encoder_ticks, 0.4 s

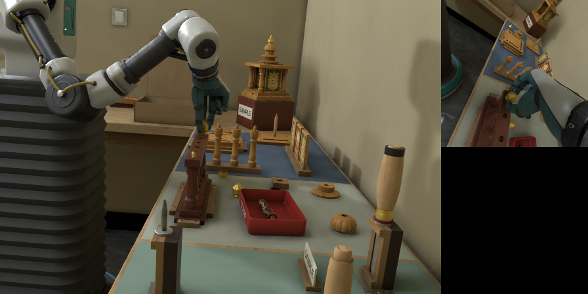R joints 35 23 98 64 -112 -53, 499 -250 934, 0 0 -100, 22 98 0, 25, tips 15 25 124, 24 65 125, 6 65 125, -10 40 66, -22 39 60. Torso joints 336. Base. Camera 568 -1233 1117, -2 97 -23, 100 4 7
2448,2310,3166,2774,770,1450,25,15,25,124,24,65,125,6,65,125,-10,40,66,-22,39,60,336,0,0,2048

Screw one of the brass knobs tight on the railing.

2352,2310,3307,2619,901,1748,5,16,44,119,23,59,123,6,56,122,-10,40,62,-21,39,57,336,0,0,2048
